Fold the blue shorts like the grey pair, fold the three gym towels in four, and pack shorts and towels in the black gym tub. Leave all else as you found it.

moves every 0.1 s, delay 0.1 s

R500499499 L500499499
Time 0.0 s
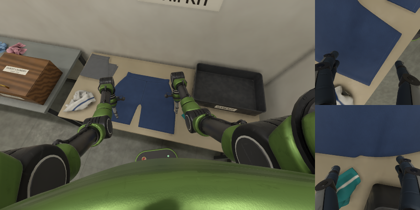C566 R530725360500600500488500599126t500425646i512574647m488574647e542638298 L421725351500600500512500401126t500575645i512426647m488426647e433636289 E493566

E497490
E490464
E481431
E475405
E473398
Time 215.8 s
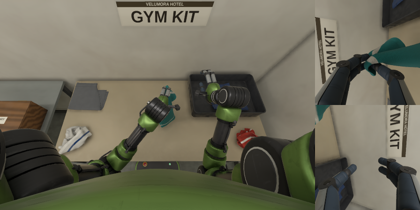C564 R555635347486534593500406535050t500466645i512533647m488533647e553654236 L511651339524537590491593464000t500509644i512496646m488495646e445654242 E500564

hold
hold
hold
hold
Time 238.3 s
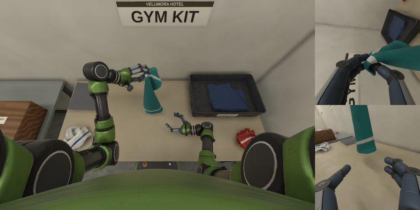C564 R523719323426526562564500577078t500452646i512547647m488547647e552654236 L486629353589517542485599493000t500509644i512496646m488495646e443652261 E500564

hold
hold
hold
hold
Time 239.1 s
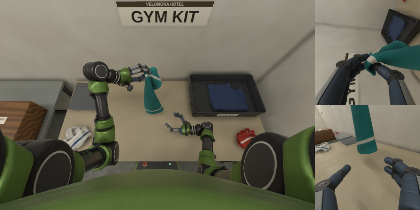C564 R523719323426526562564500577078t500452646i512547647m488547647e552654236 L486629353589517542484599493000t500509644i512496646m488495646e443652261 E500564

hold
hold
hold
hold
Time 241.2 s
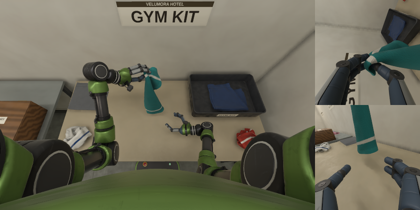C564 R523719323426526562564500577078t500452646i512547647m488547647e552654236 L486629353588517543485599493000t500509644i512496646m488495646e443652260 E500564

L479502497500488500500
L473503497500484500500
L468503497500482500500
L464504497500480500500
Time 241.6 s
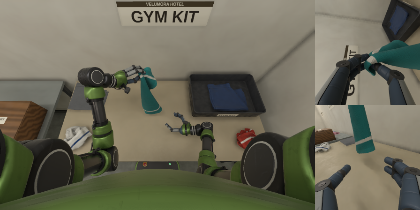C564 R523719323426526562564500577078t500452646i512547647m488547647e552654236 L479630353583517554486599491000t500509644i512496646m488495646e443653255 E500564

L464504497500479500500
L464504497500479500500
L464504497500479500500
L464504498500479500500
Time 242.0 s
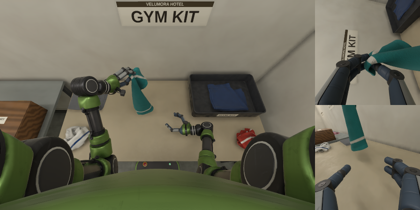C564 R523719323426526562564500577078t500452646i512547647m488547647e552654237 L465632353565517574489598487000t500509644i512496646m488495647e443654246 E500564

L465505498500479500500
L465505498500478500500
L465504497500478500500
L464504497500478500500
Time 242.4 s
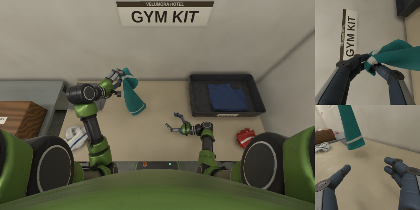C564 R523719323426526562564500577078t500452646i512547647m488547647e552654237 L452634353545518588492598484000t500509644i512496646m488495647e445654238 E500564

L465504498500479500500m500526485
L465504498500479500500
L465504498500479500500
L468504498500481500500
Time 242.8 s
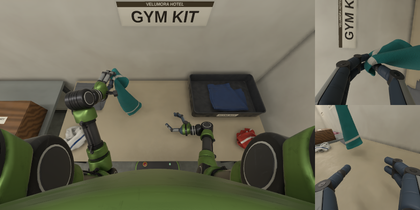C564 R523719324426526562564500577078t500452646i512547647m488547647e552654237 L440635353521518596496598483000t500509644i512496646m488495647e446654232 E500564

L473503499500483500500
L479502498500487500500
L485501498500490500500
L491500498
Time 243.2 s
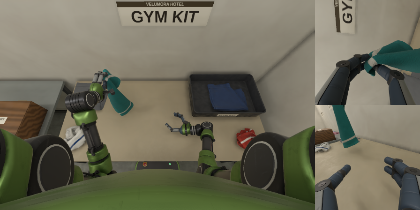C564 R523719324426526562564500577078t500452646i512547647m488547647e553654237 L430637353503518598500598482000t500509644i512496646m488495647e447654230 E500564

L496500499
hold
hold
hold
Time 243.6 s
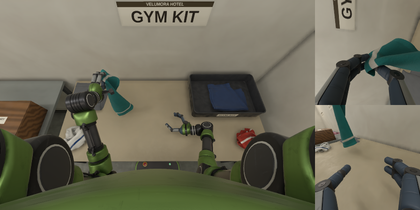C564 R523719324426526562564500577078t500452646i512547647m488547647e552654237 L428637353500518598500598482000t500509644i512496646m488495647e447654229 E500564

hold
hold
hold
hold
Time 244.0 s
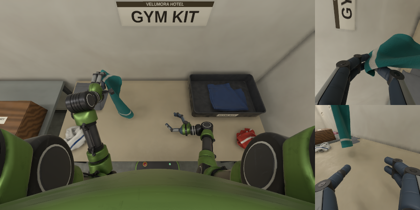C564 R523719324426526562564500577078t500452646i512547647m488547647e552654237 L428637353500518598500598482000t500509644i512496646m488495647e447654229 E500564

hold
hold
hold
hold
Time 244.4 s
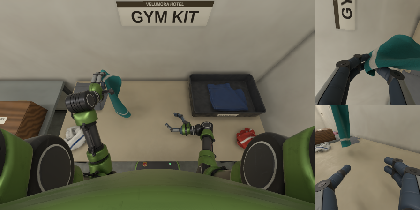C564 R523719324426526562564500577078t500452646i512547647m488547647e552654237 L428637353500518598500598482000t500509644i512496646m488495647e447654229 E500564

hold
hold
hold
hold
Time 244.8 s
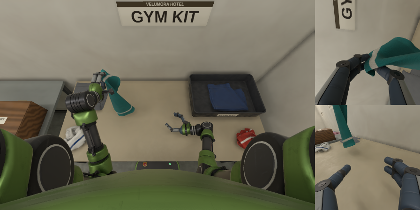C564 R523719324426526562564500577078t500452646i512547647m488547647e552654237 L428637353500518598500598482000t500509644i512496646m488495647e447654229 E500564

hold
hold
hold
hold
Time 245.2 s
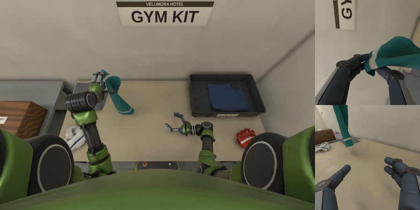C564 R523719324426526562564500577078t500452646i512547647m488547647e552654237 L428637353500518598500598482000t500509644i512496646m488495647e447654229 E500564

hold
hold
hold
hold
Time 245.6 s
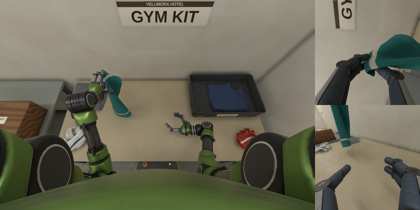C564 R523719324426526562564500577078t500452646i512547647m488547647e552654237 L428637353500518598500598482000t500509644i512496646m488495647e447654229 E500564

hold
hold
hold
hold
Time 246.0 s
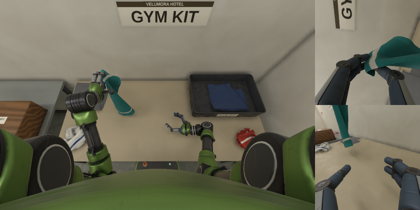C564 R523719324426526562564500577078t500452646i512547647m488547647e552654237 L428637353500518598500598482000t500509644i512496646m488495647e447654229 E500564

hold
hold
hold
hold
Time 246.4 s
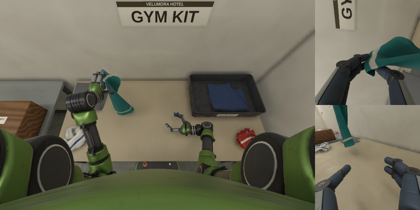C564 R523719324426526562564500577078t500452646i512547647m488547647e552654237 L428637353500518598500598482000t500509644i512496646m488495647e447654229 E500564

hold
hold
hold
hold
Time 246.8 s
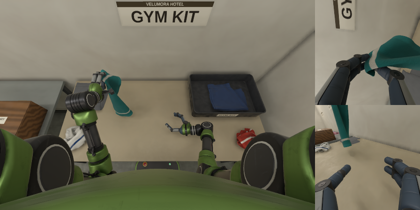C564 R523719324426526562564500577078t500452646i512547647m488547647e552654237 L428637353500518598500598482000t500509644i512496646m488495647e447654229 E500564

hold
hold
hold
hold
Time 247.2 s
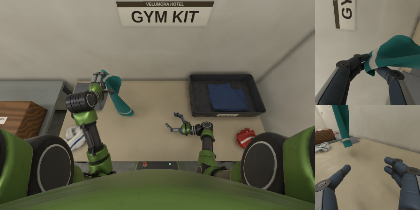C564 R523719324426526562564500577078t500452646i512547647m488547647e552654237 L428637353500518598500598482000t500509644i512496646m488495647e447654229 E500564

hold
hold
hold
hold
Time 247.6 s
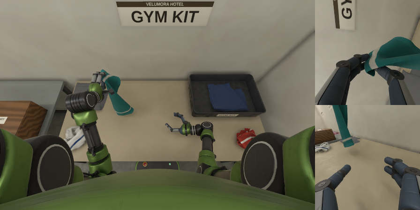C564 R523719324426526562564500577078t500452646i512547647m488547647e552654237 L428637353500518598500598482000t500509644i512496646m488495647e447654229 E500564

hold
hold
hold
hold
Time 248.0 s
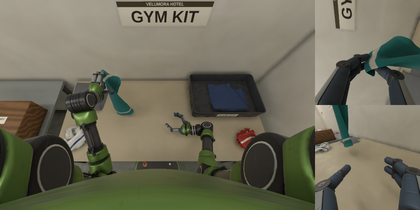C564 R523719324426526562564500577078t500452646i512547647m488547647e552654237 L428637353500518598500598482000t500509644i512496646m488495647e447654229 E500564

hold
hold
hold
hold
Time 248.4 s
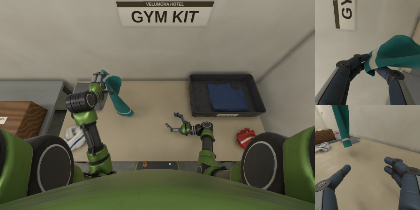C564 R523719324426526562564500577078t500452646i512547647m488547647e552654237 L428637353500518598500598482000t500509644i512496646m488495647e447654229 E500564

hold
hold
hold
hold
